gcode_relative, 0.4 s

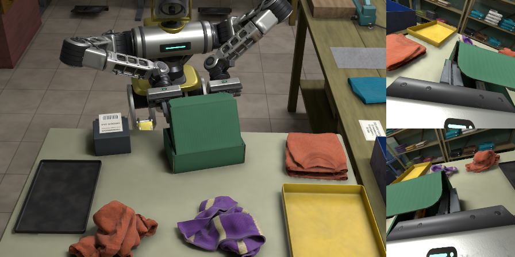R 495 -97 948, 96 0 -29, -1 -100 -2, 2. L 491 114 947, 95 5 -30, 6 -100 2, 2. Base. Camera 1912 -350 1916, -80 19 -57, 23 97 0

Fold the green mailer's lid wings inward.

T1 G91 G1 X-2.2 Y0.2 Z-7.2 A0.1 B-4.2 C0.2 S0.0
T2 G91 G1 X-2.6 Y-0.6 Z-7.2 A-0.3 B-4.4 C-0.2 S0.4
